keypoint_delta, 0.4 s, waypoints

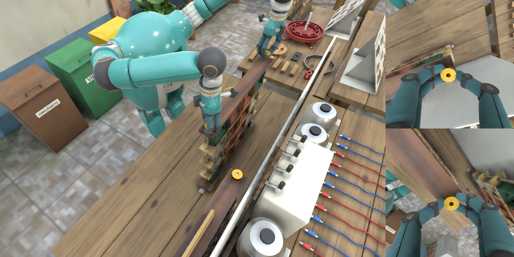R 35 559 441, 0 100 0, 32 0 -95, 19, tips 0 -17 145, 12 19 146, -12 18 146. L 300 560 817, 0 100 0, 86 0 52, 18, tips 0 17 144, 12 -18 146, -12 -18 146. Base. Camera 1049, -2 80 60, 100 3 0

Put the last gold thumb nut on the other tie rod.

R499503501506501484496500512t500518492i500484494m500486495 L500503500488500492513500508t500481492i500517493m500516494 B500500500
